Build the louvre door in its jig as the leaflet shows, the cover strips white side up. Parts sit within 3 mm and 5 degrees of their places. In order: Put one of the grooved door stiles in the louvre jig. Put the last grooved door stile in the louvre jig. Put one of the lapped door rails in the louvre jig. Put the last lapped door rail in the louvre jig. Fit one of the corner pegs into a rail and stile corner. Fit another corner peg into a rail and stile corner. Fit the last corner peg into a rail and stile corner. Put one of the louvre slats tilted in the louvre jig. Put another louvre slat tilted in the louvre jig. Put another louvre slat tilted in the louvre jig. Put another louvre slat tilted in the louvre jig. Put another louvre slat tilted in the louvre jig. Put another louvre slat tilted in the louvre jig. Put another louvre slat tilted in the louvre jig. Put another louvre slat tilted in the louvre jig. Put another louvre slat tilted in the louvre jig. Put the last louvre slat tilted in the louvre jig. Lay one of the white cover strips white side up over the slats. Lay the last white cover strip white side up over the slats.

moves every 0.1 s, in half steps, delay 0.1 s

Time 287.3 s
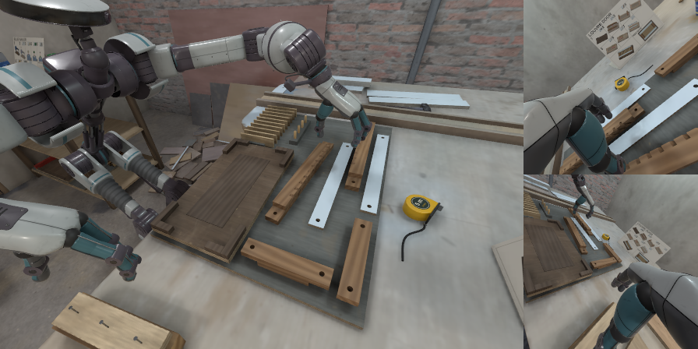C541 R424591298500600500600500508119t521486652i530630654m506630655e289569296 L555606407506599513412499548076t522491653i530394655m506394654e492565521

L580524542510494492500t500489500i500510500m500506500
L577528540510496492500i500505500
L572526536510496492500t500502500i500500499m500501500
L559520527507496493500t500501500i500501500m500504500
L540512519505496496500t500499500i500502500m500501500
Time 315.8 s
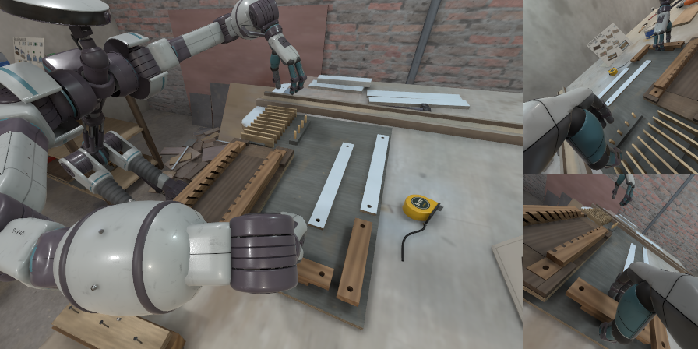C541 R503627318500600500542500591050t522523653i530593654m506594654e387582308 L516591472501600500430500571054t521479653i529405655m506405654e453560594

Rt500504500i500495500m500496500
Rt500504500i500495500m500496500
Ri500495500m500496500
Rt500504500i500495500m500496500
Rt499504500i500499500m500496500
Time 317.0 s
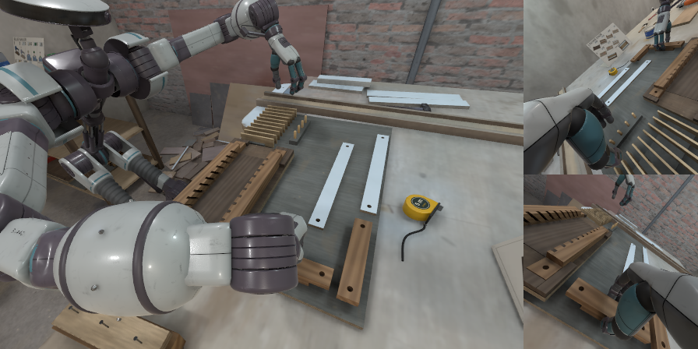C541 R503627318500600500542500591034t522531653i530585654m506586654e387582308 L516591472500600500430500571054t521479653i529405655m506405654e453560594

Rm500487496
hold
Rt504536487
hold
R500496500
R500474500e501482498
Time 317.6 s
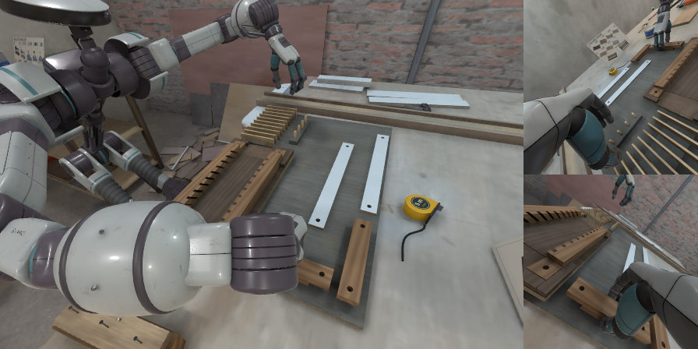C541 R503627318500600500542500591033t522531653i529585655m505585654e387582308 L516591472501600500430500571054t521479653i529405655m506405654e453560594

R497446501e498468496
R487422506e487462491
R468418515
R443440527
R422470534501500498500
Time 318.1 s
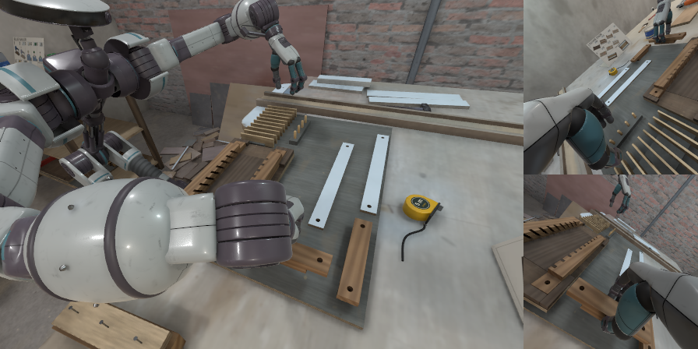C541 R499611321500600499542500591033t522531653i529585655m505585654e380575304 L516591472500600500430500571054t521479653i529405655m506405654e453560594

R410492538501500498500e405504458
R406500540e402502463
R405502545501500498500t503535488i500475492e407508469
R406502543e407506474
R406504543e411504479
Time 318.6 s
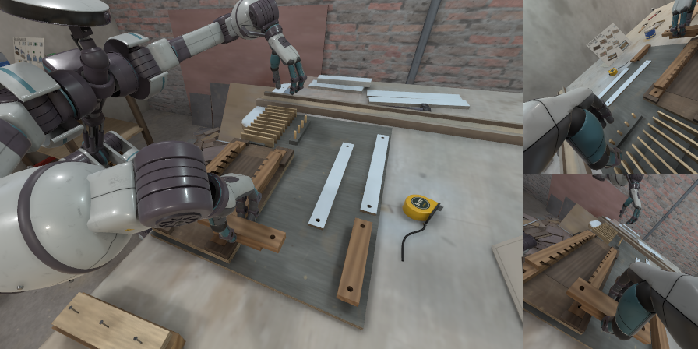C541 R474609331503600498543501591033t522531653i529585655m505585654e355576294 L516591472500600500430500571054t521479653i529405655m506405654e453560594

R407504541502500501500e415504484
R410504541e415502487
R417506538503500499500e422500491
R442516526
R468526515502500501500
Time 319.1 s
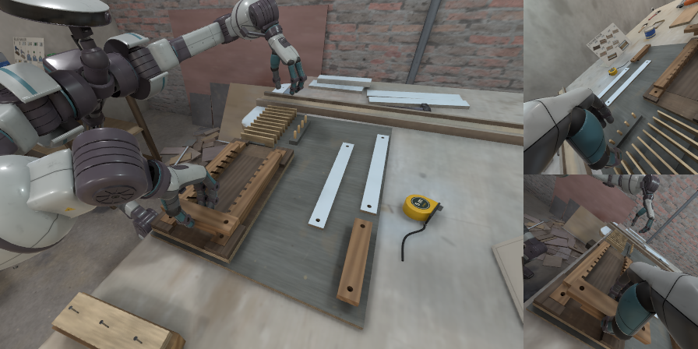C541 R451610342504600498543500590033t522531653i529585655m505585654e334576291 L516591472500600500430500571054t521479653i529405655m506405654e453560594

R488522507
R497508501
Rt502535488m501487495
hold
hold
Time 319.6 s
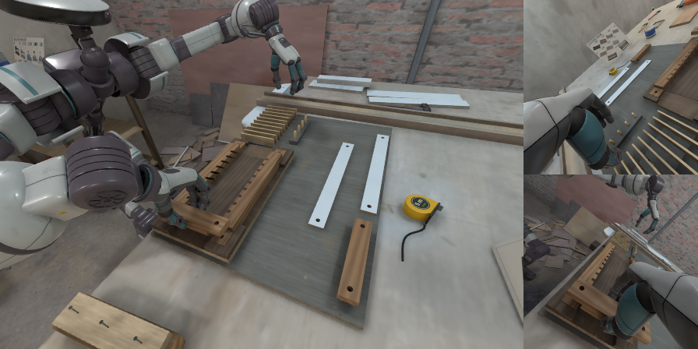C541 R448614343503600499543500590033t521531653i529585655m505585654e332577291 L516591472500600500430500571054t521479653i529405655m506405654e453560594

hold
hold
R500510500500498500500
R500522500502496501500
R500524500
R500516500
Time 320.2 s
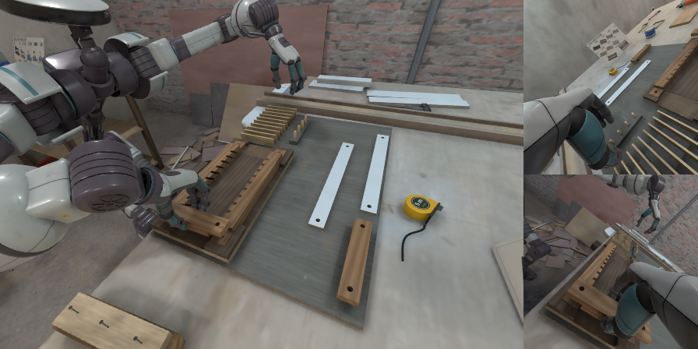C541 R448618343503600500541499591033t521531653i529585655m505585654e333579291 L516591472501600500430500571054t521479653i529405655m506405654e453560594

R496506502
R493502503
R496502502501500503500
R502504501503500507500
R503504502
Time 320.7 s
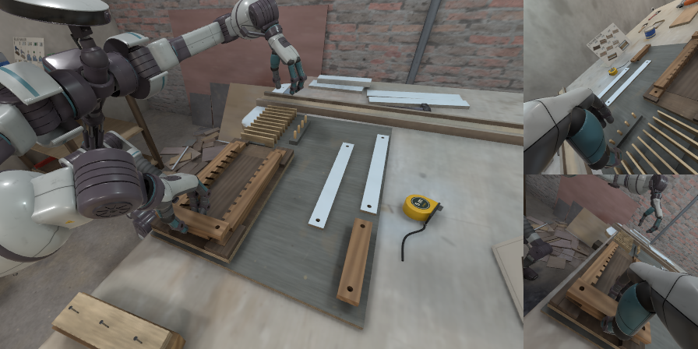C541 R448619343501600500541499591033t521531653i529585655m505585654e333579291 L516591472501600500430500571054t521479653i529405655m506405654e453560594

R503504502
R502506501
R502512501
R502518501
R502516501
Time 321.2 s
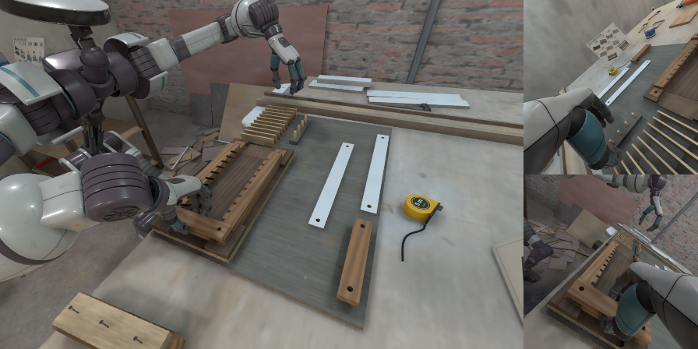C541 R448621344500600501541499591033t521531653i529585655m505585654e334580291 L516591472501600500430500571054t521479653i529405655m506405654e453560594

R500510500
R500502500
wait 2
Rt501527492i501482495m501490497
Rt500509498i500494499m500497499
Rt500499500i499500500m500501500
R500502500i499501500
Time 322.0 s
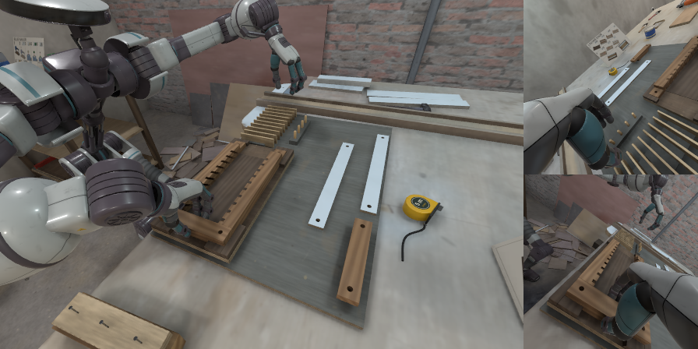C541 R448623344500600501542499591036t521529653i529586655m505586654e334581291 L516591472501600500430500571054t521479653i529405655m506405654e453560594

Ri500501500m500501500
Rt500500499i500501500m500501500
Rt500498500i500503500m500503500
Rt500493500i500507500m500507500
Rt500491500i501508500m500508500
Rt500495500i501504500m500505500
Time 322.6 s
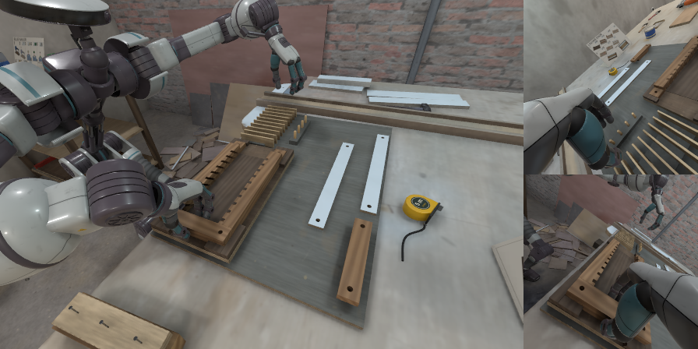C541 R448623344500600501541499591050t521523653i529593655m505593654e334581291 L516591472500600500430500571054t521479653i529405655m506405654e453560594

Rm500501500
Rt500501500
R500496500
R500470500e501484498
R506446499500502500500t500498500i500502500m500502500e508476498
R526444493500512500500
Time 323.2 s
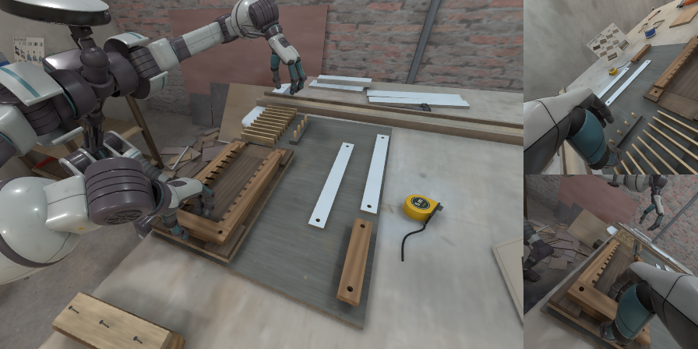C541 R448619343500600501541499591052t521522653i529594655m505594654e334578291 L516591472500600500430500571054t521479653i529405655m506405654e453560594

R549460487500524500500
R567482482500532500500
R575500481500536500500
R577506482500538500500e540494505
R577506482498538499500e542490506
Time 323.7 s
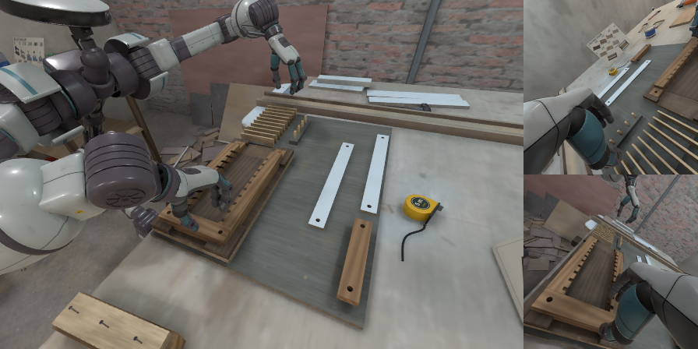C541 R464612340499600501563500577056t521520653i529596655m505596655e344576292 L516591472501600500430500571054t521479653i529405655m506405654e453560594

R578504480499538497500e539492507
R578506480499538497500e540494508
R578506480498538499500e542494509
R580506481498540499500e545492511
R578506480497540498500e547492512
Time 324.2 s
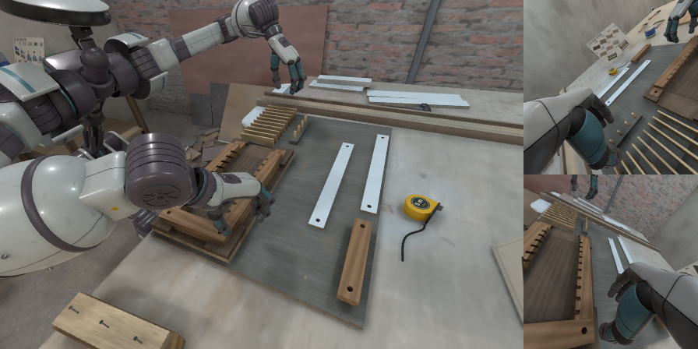C541 R485613334498600502586501551056t521520653i529596655m505596655e357574295 L516591472501600500430500571054t521479653i529405655m506405654e453560594

R577504482498538496500e549492513
R577506482498538496500e554492517
R580504481498538496500e553490518
R578506480497538498500e558488522
R577508482498538499500e558490525
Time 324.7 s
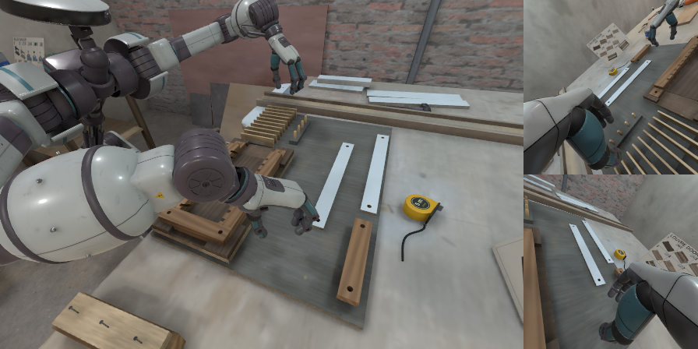C541 R506615329499600501599500517056t521520653i529596655m505596655e372572300 L516591472501600500430500571054t521479653i529405655m506405654e453560594

R578504480498538499500
R578506480497538498500
R577506482497538498500
R577508482497538498500e571488541
R577508482497538498500e571486545
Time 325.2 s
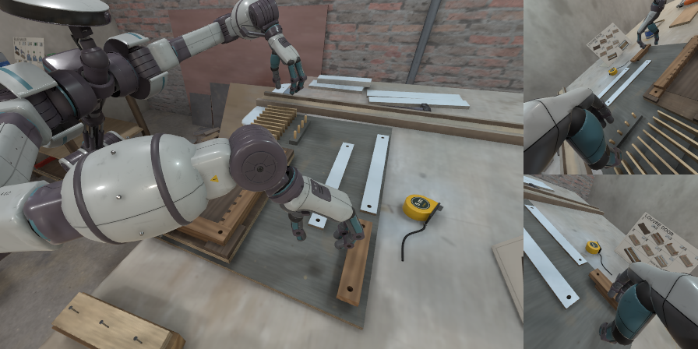C541 R527616324499600501598501482056t521520653i529596655m505596655e390569309 L516591472501600501430500571054t521479653i529405655m506405654e453560594

R572506483497536498500
R558504486498528499500
R541502489498520499500
R521502494
R507502500497504498500
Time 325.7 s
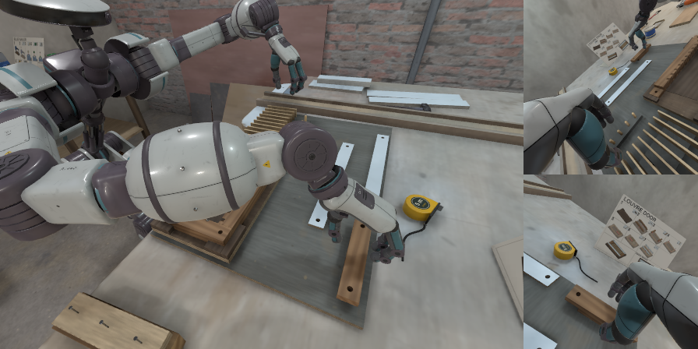C541 R542617320500600501590501457056t521520653i529596655m505596655e403568319 L516591472500600500430500571054t521479653i529405655m506405654e453560594

hold
R500500500
hold
hold
R499522497499498502500
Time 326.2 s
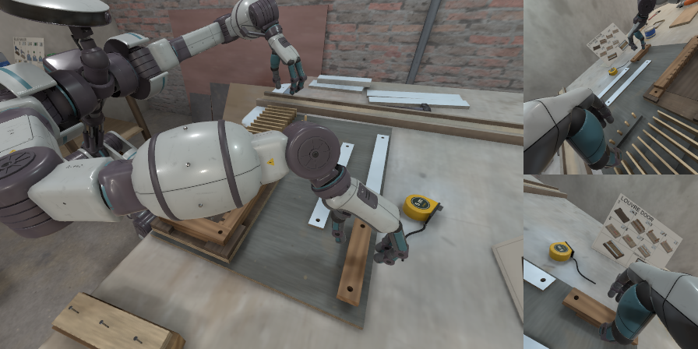C541 R542617320501600500590500457056t521520653i529596655m505596655e403568319 L516591472500600500430500571054t521479653i529405655m506405654e453560594

R499544497
R501552498e500520500
R500544500e498514499
R500524500
hold
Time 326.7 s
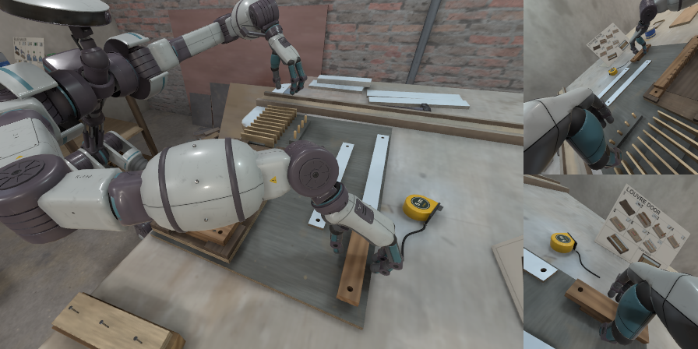C541 R542627320500600500590500457056t521520653i529596655m505596655e403572319 L516591472500600500430500571054t521479653i529405655m506405654e453560594

hold
Rt500502500i500498500m500498500
Rt500505500i500494500m500495500
hold
Rt500504500i500494500m500495500
